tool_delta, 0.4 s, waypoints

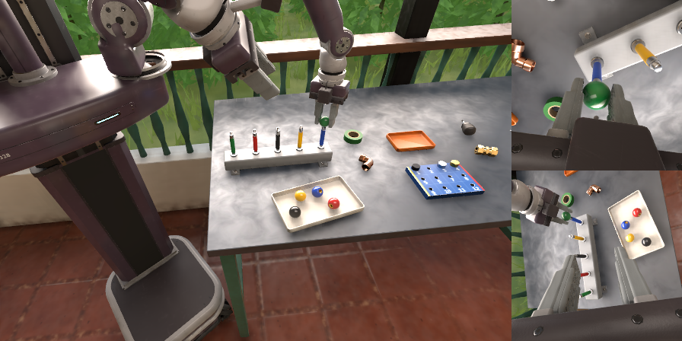R 11 207 454, 51 77 37, 10 38 -92, 41. L 186 447 692, 0 100 0, -87 1 50, 31. Camera 588, -3 68 73, 100 4 0

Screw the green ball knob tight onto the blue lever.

R500500500 L498500499500500533515
